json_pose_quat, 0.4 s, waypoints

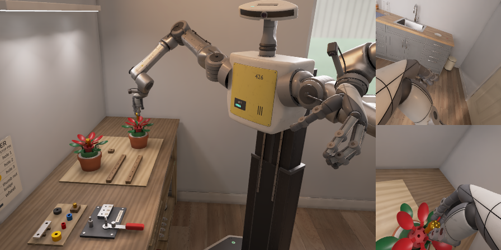R 245 -732 226, 0 0 -100, -19 -98 0, 15, tips 16 34 136, 26 66 136, 6 65 137, -9 28 97. L 456 451 548, 68 -37 -63, -37 -92 13, 104, tips 9 10 133, 25 -112 135, 6 -113 135, -11 -113 131. Base. Camera 986 729 785, -56 -74 -37, -80 60 2
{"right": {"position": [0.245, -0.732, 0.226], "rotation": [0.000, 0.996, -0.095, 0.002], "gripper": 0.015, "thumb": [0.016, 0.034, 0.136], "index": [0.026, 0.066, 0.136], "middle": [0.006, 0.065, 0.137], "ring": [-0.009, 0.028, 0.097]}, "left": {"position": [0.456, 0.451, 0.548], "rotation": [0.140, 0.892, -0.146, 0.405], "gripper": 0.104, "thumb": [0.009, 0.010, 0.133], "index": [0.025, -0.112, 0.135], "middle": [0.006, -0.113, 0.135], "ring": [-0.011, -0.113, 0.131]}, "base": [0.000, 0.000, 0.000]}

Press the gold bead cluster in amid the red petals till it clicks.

{"right": {"position": [0.247, -0.734, 0.202], "rotation": [-0.018, 0.995, -0.102, -0.006], "gripper": 0.000, "thumb": [0.022, 0.066, 0.124], "index": [0.023, 0.047, 0.129], "middle": [0.006, 0.052, 0.132], "ring": [-0.009, 0.028, 0.096]}, "left": {"position": [0.457, 0.451, 0.547]}}
